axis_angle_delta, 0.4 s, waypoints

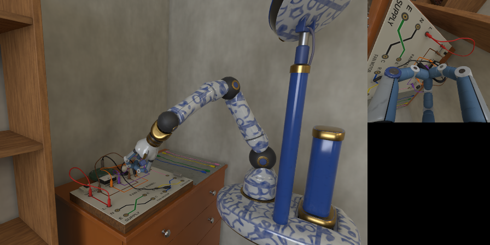R 451 388 1107, 61 9 -79, 78 10 61, 2, tips 0 -8 130, 9 3 133, -9 3 132. Base. Camera -158 940 1439, 55 -81 -18, -82 -57 4

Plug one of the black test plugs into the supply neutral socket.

position: 1.6 5.8 -8.5; rotation: 0.11 -0.94 0.32 7.5; gripper: 0.0; thumb: 0.0 0.1 0.0; index: -0.8 -0.3 -0.5; middle: 0.8 -0.3 -0.5
base: 0.0 0.0 0.0
